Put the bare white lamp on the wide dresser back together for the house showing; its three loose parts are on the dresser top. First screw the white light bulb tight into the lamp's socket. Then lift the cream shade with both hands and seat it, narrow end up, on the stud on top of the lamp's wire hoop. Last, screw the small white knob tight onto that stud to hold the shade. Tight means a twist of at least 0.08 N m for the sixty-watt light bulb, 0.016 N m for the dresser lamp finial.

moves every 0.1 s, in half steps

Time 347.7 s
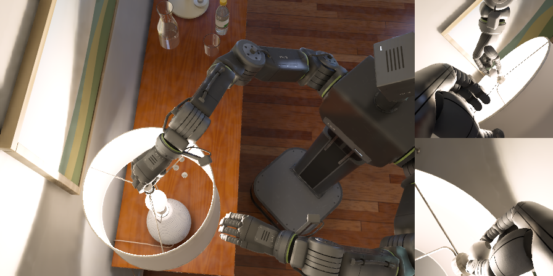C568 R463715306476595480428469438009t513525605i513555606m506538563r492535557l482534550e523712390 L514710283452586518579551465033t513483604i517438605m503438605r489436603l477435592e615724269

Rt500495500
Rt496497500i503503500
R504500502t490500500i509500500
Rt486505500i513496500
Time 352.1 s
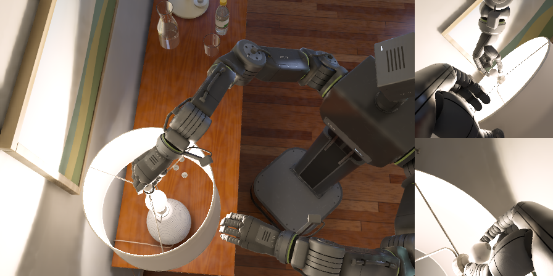C568 R463715306476595480428469438016t514521604i512560605m506538563r492535557l482534550e523712390 L514710283452586518579551465033t513483604i517438605m503438605r489436603l477435592e615724269

Rt501500500i500499500
Rt500499500
Ri500499500m500499499r500499499l500499500
Rt499499500
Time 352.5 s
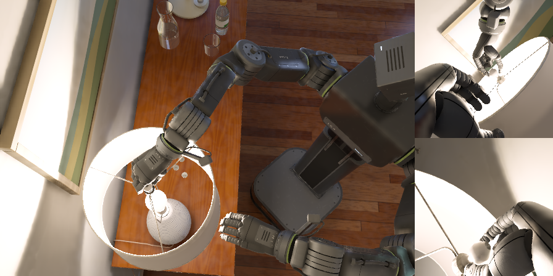C568 R463715306476595480428469438016t513520604i512560605m506538563r492534557l482534550e523712390 L514710283452586518579551465033t513483604i517438605m503438605r489436603l477435592e615724269

hold
hold
Rt500504500i500495500
Rt500505500i500494500
Ri500494500
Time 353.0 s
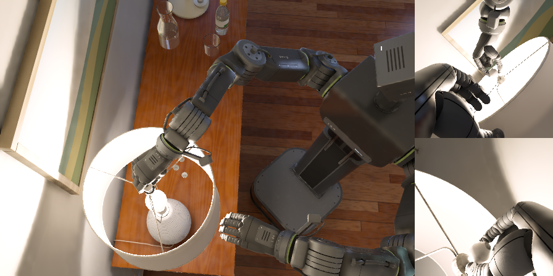C568 R463715306476595480428469438011t513523604i512556606m506537562r492534556l482533550e523712390 L514710283452586518579551465033t513483604i517438605m503438605r489436603l477435592e615724269

Rt500504500i500499499
Rt500501500i501495499
Rt500506499i501491498m500500498r500500498l500500498
Rt500506498i501490498m500500497l501500498
Rt500507498i501490498r500500497
Rm500500497l501500498
Rt501507498r500500498
Rm500500497r500500498l500500498
Rr500500498l500500498
hold
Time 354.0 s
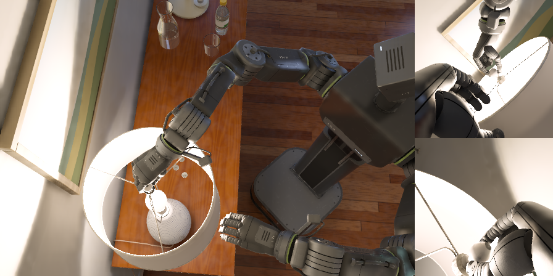C568 R463715306476595480428469438009t513524604i512555606m506537556r492533551l482533546e523712390 L514710283452586518579551465033t513483604i517438605m503438605r489436603l477435592e616724269

Rm500500498r500501498l500501498
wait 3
Rr499501499l500501499
hold
hold
Rt501505499i501495499m500500501r500500501l500499501
Rt500497500i500503500m500500502r500499502l500499502
Rt499495500i501505500r500499503
Rt495496500i505503500m500500502l501500502
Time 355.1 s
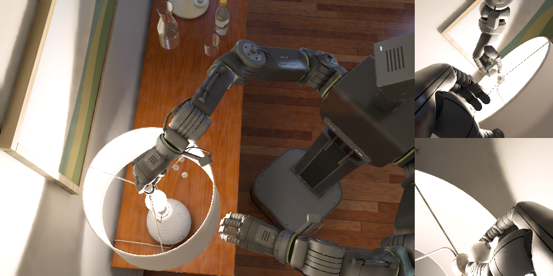C568 R463715306476595480428469438013t513522604i513557606m506537556r491534550l482534545e523712390 L514710283452586518579551465033t513483604i517438605m503438605r489436603l477435592e616724269

Rt490500500i510499500m500500502r500500502
Rt487505500i513495500m500500502
Rt490507500i510493500m500500502r500500502l500500501
Rt496508500i503493500
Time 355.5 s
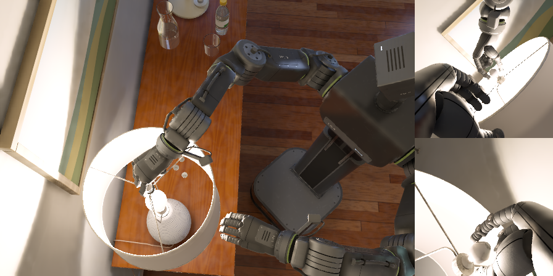C568 R463715306476595480428469438010t500524604i526555606m506537559r491534552l482534547e523712390 L514710283452586518579551465033t513483604i517438605m503438605r489436603l477435592e615724269

Rt503509499i497491498m500500501l500500501
Rt507510499i494490497
Rt508506500i495493498m500500501
hold
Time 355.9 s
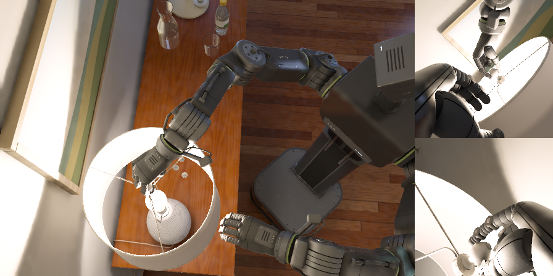C568 R463715306476595480428469438001t502530604i524550606m506537560r491534554l482534548e523712390 L514710283452586518579551465033t513483604i517438605m503438605r489436603l477435592e615724269

Rt508504499i495494498r500500501
Rt509504499i495494498
Rt510504498i494494497l500500501
Rt511504498i494494497
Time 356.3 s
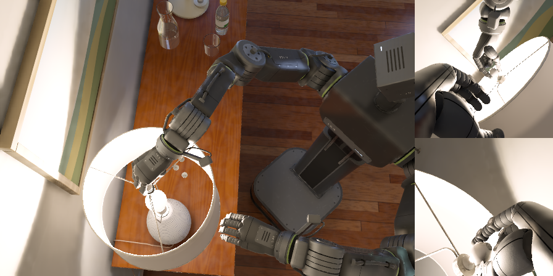C568 R463715306476595480428469438004t503527604i520552606m506537560r491534554l482534548e523712390 L514710283452586518579551465033t513483604i517438605m503438605r489436603l477435592e616724269

Rt512505498i494494497
Rt512507498i495494498
Rt510508498
Rt503507498i499494499
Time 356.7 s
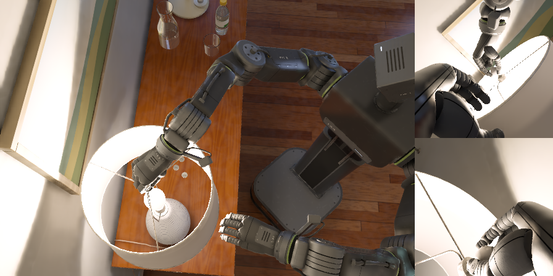C568 R463715306476595480428469438005t514527604i514551605m506537560r491534555l482534549e523712390 L514710283452586518579551465033t513483604i517438605m503438605r489436603l477435592e616724269

Rt501501500i499500500m500500501
Rt500494500i499506500
Rt500493500i498508500
Ri499506500
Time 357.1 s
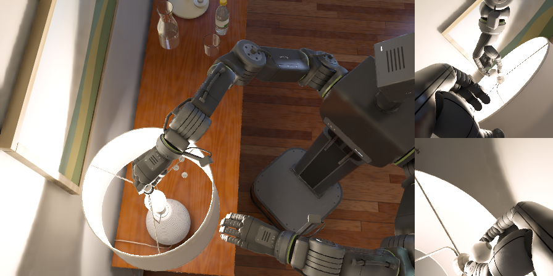C568 R463715306476595480428469438014t514521604i512559606m506537561r491534555l482534549e523712390 L514710283452586518579551465033t513483604i517438605m503438605r489436603l477435592e616724269

Rt499497500
hold
Rt499499500
Rt500500501
Rt499500501i501499500m499500501r500500501l500499501
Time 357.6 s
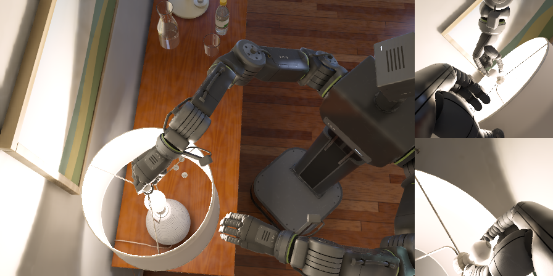C568 R463715306476595480428469438017t514519604i512560606m506537561r491534555l482534549e523712390 L514710283452586518579551465033t513483604i517438605m503438605r489436603l477435592e615724269

hold
hold
Ri500499499
Rt500499500i500500499l501500501
Rt500498500i500502499
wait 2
Rt500497500i500502501
Rt500497500i500503501
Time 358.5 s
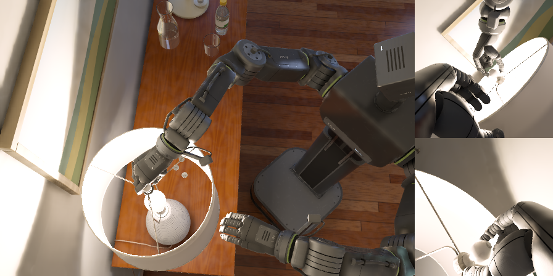C568 R463715306476595480428469438021t513517605i513563605m505537562r491534556l482533550e523712390 L514710283452586517579551465033t513483604i517438605m503438605r489436603l477435592e615724269

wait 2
Rt500499500
Rt500497500i500502500
Rt500499500i500501500 L508498503
R505494503t500495500i500505500 L517498501
R505490503t500499500i500501500 L528500502
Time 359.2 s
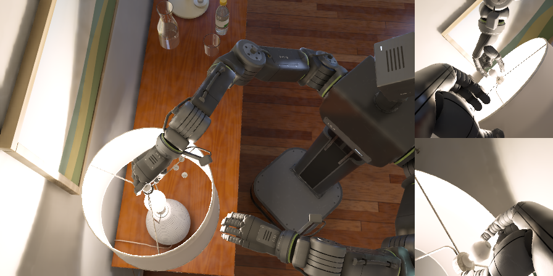C568 R463715306476595480428469438028t512512605i513567606m505537562r491534556l482533550e523712390 L515710283452586517579551465033t513483604i517438605m503438605r489436603l477435592e616724269

R508482503t500494500i500505500 L541502501
R508478503t500498500i499502500 L554504500
R511472506t500494500i499506500 L562504500
R512468511t500498500i500502500 L568504501e554508470
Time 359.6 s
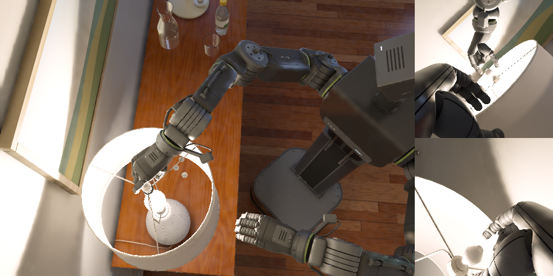C568 R464711307477595480428469438034t512508605i512572606m505537562r491534556l482533550e524711389 L524711283452586517579551465033t513483604i517438605m503438605r489436603l477435592e624726264

R519466521t500496500i500504500 L569504502e557506473
R522464534t500497500 L571502504
R530462548e504480540 L569502505
R535462560e503478557 L568504504
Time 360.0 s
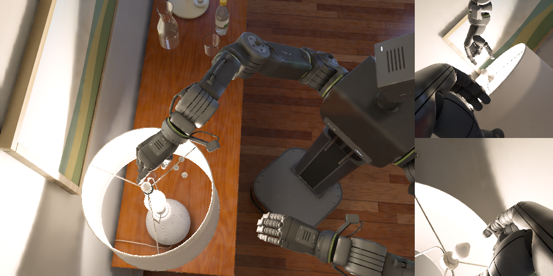C568 R467705313476595480428469438039t512504605i512574606m505537562r491534556l482533550e525708393 L536712283452586517578551465033t513483604i517438605m503438605r489436603l477435592e635727259

R540468572497498503500 L562504503
R544476582496496504500 L555502502
R548486592493494507500 L541502504
R551496599491492508500 L528502504
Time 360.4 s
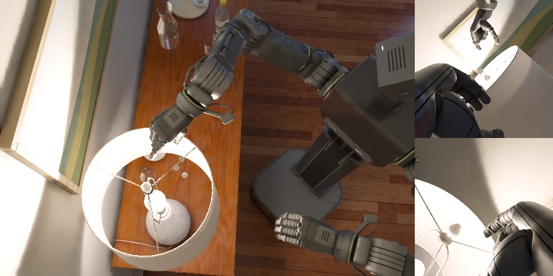C568 R475700327473593476430464438039t512504605i512574606m505537562r491534556l482533550e524707410 L545712283452586517578551465033t513483604i517438605m503438605r489436603l477435592e643729256

R552502606488492511500 L517500504
R554506608487490512500e503544626
R550508600488492511500
R546508587490492509500
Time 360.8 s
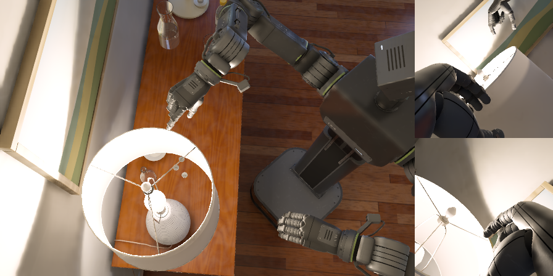C568 R483702345467589467437454438039t512504605i512574606m505537562r491534556l482533550e523714433 L546712284452586518579551465033t513483604i517438605m503438605r489436603l477435592e645729256

R538506566493494507500
R527504545496496504500
R516502523
R508500509500498500500
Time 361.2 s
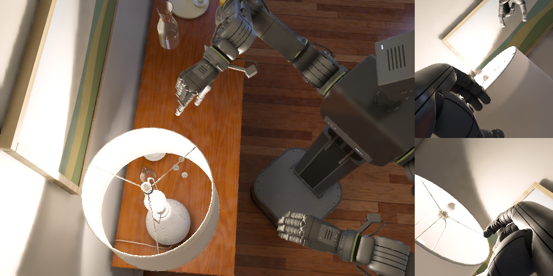C568 R487702352465587464439450438039t512504605i512574606m505537562r491534556l482533550e525721443 L546712284452586517579551465033t513483604i517438605m503438605r489436603l477435592e645729256

hold
hold
hold
hold
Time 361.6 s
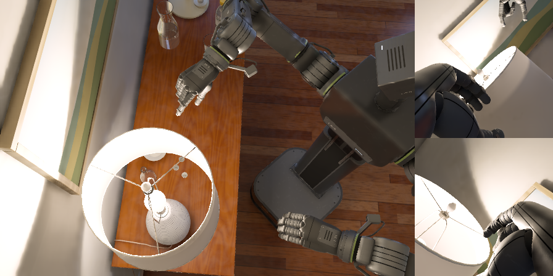C568 R487702352466587464440450438039t512504605i512574606m505537562r491534556l482533550e525721443 L546712284452586518579551465033t513483604i517438605m503438605r489436603l477435592e645729256

hold
hold
L503500500
hold
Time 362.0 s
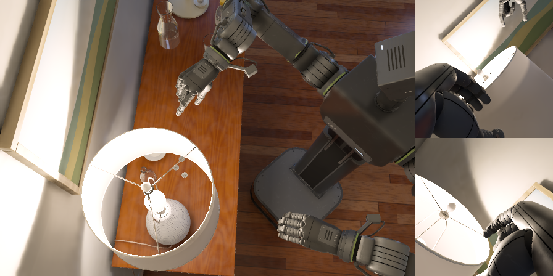C568 R487702352466587464440450438039t512504605i512574606m505537562r491534556l482533550e525721443 L546712284452586517579551465033t513483604i517438605m503438605r489436603l477435592e645729256

done
